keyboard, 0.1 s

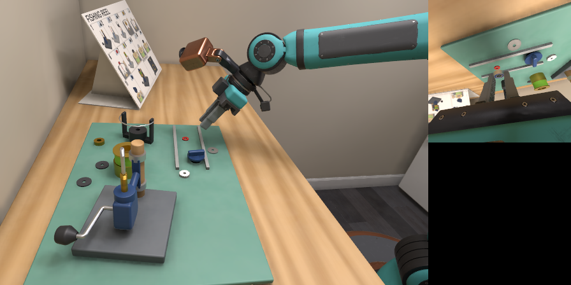R 16 337 658, -57 82 -6, 10 0 -99, 20. Base. Camera 408, 6 52 85, 99 -11 0

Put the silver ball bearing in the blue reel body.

> a7 r10 s20 q1 x4
